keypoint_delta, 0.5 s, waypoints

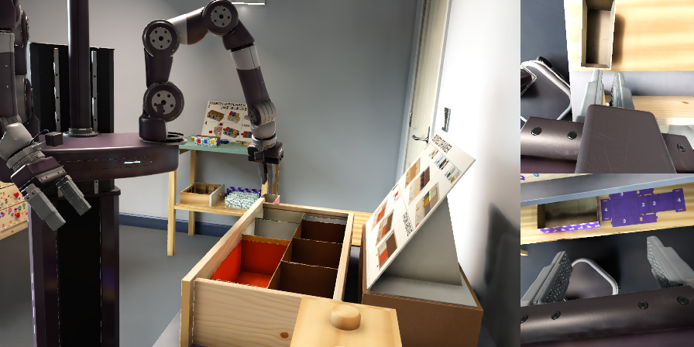R -369 307 927, 64 76 -8, -13 0 -99, 94. L 43 320 1408, 14 93 34, 93 -1 -36, 14. Base. Camera 498, 1 21 98, 100 -6 0

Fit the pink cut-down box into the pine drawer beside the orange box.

R500500499500501500500501500 L500505535494499509492499502 B500500500
